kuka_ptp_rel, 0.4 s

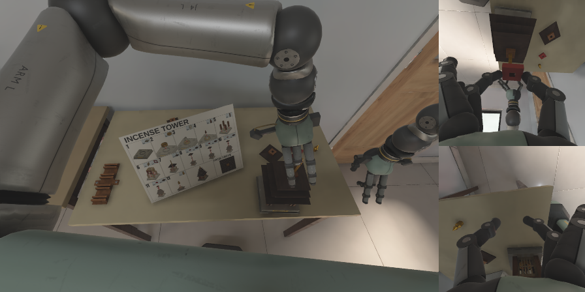R joints 100 69 -125 92 -64 3 -72, 473 -492 112, 0 0 -100, -100 -8 0, 39, tips 0 -29 145, 23 103 129, 0 28 147, -23 103 129. L joints 105 2 -90 103 -68 8 20, 413 -172 329, 3 -32 -95, 100 9 0, 33, tips 0 27 145, 23 -92 137, 0 -24 146, -23 -93 136. Torso joints 805. Base. Camera 127 3 741, 57 5 -82, 9 -100 0

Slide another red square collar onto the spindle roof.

R: PTP_REL {A1 0.09, A2 -0.10, A3 0.05, A4 0.14, A5 -0.17, A6 -0.07, A7 0.22}
L: PTP_REL {A1 0.00, A2 -5.97, A3 -1.77, A4 -6.55, A5 1.01, A6 0.54, A7 -1.51}
L: GRIP(17.9)
